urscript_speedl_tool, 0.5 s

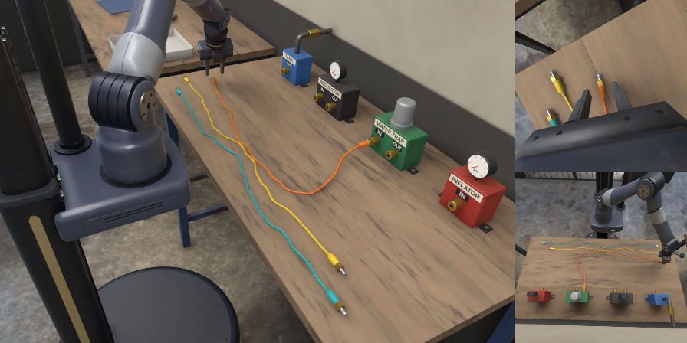R -138 623 1381, -9 94 34, 96 -1 29, 40. Base. Camera 673, 1 61 79, 100 -2 0

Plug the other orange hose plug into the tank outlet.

speedl(in_tool([-0.027, -0.007, 0.051, -0.07, 0.00, 0.20]), a=5)
rq_move(178)
set_base([0.000, 0.000, 0.000])
